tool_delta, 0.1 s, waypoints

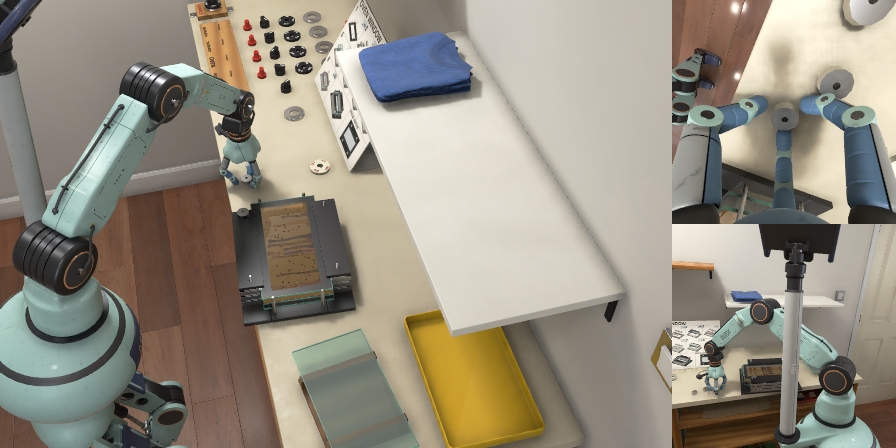R -281 1476 1546, 0 100 1, 97 0 24, 39, tips 0 -27 147, 23 13 146, -24 14 147. Base. Camera 1491, -2 73 68, 100 3 0

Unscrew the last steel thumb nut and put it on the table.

R500500463500500500507t500496500i503502500m497502500 B500499500
